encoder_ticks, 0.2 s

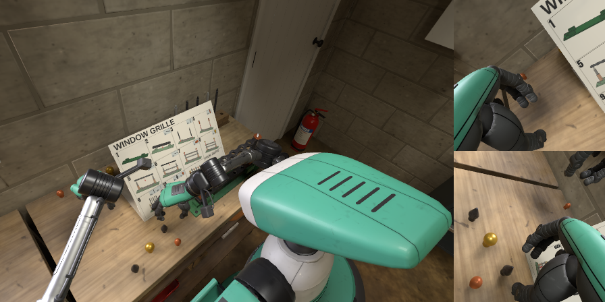R joints 86 18 -65 121 57 -87 43, 402 107 135, 0 4 -100, 66 75 3, 43, tips 15 17 125, 24 75 125, 6 75 125, -10 40 66, -21 39 60. L joints 127 69 -91 119 79 -79 50, 523 235 213, 1 -2 -100, -100 1 -1, 39, tips 15 -20 124, 24 -74 126, 7 -74 125, -10 -40 66, -21 -39 59. Torso joints 158. Base. Camera 98 322 815, 41 -57 -71, -71 -69 15
3024,2258,1314,3425,2699,1058,2543,43,15,17,125,24,75,125,6,75,125,-10,40,66,-21,39,60,3492,2837,1018,3400,2950,1145,2621,39,15,-20,124,24,-74,126,7,-74,125,-10,-40,66,-21,-39,59,158,0,0,2048

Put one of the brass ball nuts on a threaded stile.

3020,2180,1244,3355,2627,1089,2584,39,15,18,125,24,73,125,6,74,125,-10,40,67,-21,39,60,3491,2838,1018,3400,2950,1146,2621,39,15,-20,124,24,-74,126,7,-74,125,-10,-41,65,-21,-38,59,158,0,0,2048
